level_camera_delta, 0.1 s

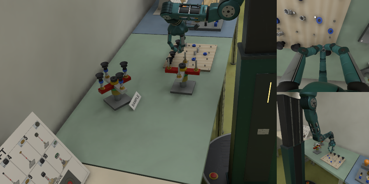R 111 791 1418, -1 100 0, -63 -1 -78, 8, tips 0 -10 152, 12 7 153, -11 6 153. Base. Camera 877, -7 59 81, 99 12 0

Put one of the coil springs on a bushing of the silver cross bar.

R503459468500474500492t500508496i489493494m512493494
